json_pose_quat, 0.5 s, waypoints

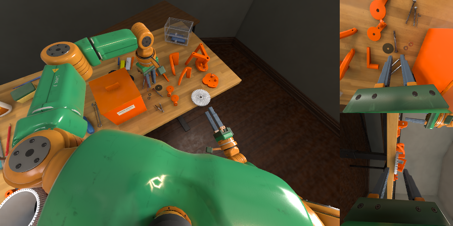R 369 -104 6, 81 59 1, 0 -1 100, 40. L 426 193 48, 2 4 -100, -88 47 0, 22. Camera 110 15 502, 38 10 -92, 26 -97 0
{"right": {"position": [0.369, -0.104, 0.006], "rotation": [0.321, 0.321, 0.627, 0.633], "gripper": 0.040}, "left": {"position": [0.426, 0.193, 0.048], "rotation": [0.019, -0.516, 0.856, 0.011], "gripper": 0.022}}

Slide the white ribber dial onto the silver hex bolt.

{"right": {"position": [0.382, -0.097, 0.005]}, "left": {"position": [0.427, 0.192, 0.037], "gripper": 0.018}}
